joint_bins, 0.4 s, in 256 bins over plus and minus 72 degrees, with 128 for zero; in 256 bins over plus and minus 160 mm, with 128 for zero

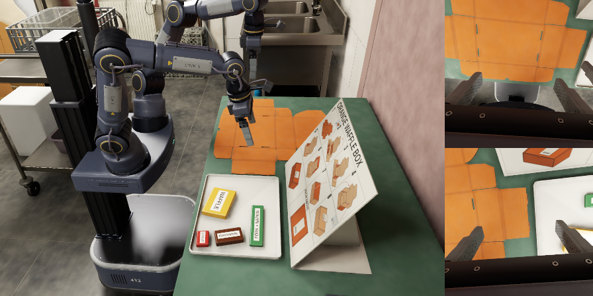R joints -9 19 3 90 -22 63 18, 513 -196 168, 24 6 -97, -1 -100 -6, 110. L joints -34 41 -5 46 -15 104 28, 513 29 282, 0 0 -100, 0 -100 0, 110. Torso joints 379. Base. Camera 546 -1113 744, -11 81 -57, 99 11 -4

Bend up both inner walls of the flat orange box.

129 128 127 132 128 123 129 162 131 122 127 141 127 119 126 162 128 128 128 128
